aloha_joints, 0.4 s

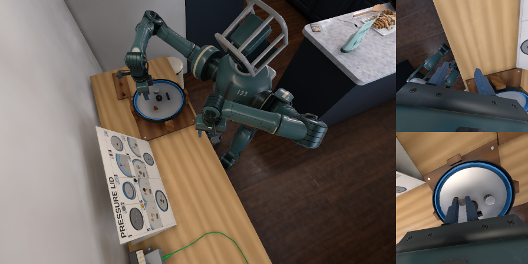R joints -33 128 54 103 -57 96 -104, 405 -281 178, 1 -1 -100, -57 -82 0, 17. L joints 139 27 -108 102 -47 89 -77, 371 79 194, 0 0 -100, 58 -82 0, 60. Torso joints 259. Base. Camera 685 273 901, -37 -30 -88, -67 74 3
[2.418, 0.465, -1.879, 1.777, -0.825, 1.550, -1.344, 0.55, -0.584, 2.227, 0.949, 1.799, -1.002, 1.669, -1.809, 0.15, 0.259, 0.000, 0.000, 0.000]

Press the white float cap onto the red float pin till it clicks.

[2.418, 0.465, -1.879, 1.776, -0.825, 1.549, -1.344, 0.55, -0.589, 2.296, 0.970, 1.834, -0.948, 1.618, -1.727, 0.13, 0.259, 0.000, 0.000, 0.000]
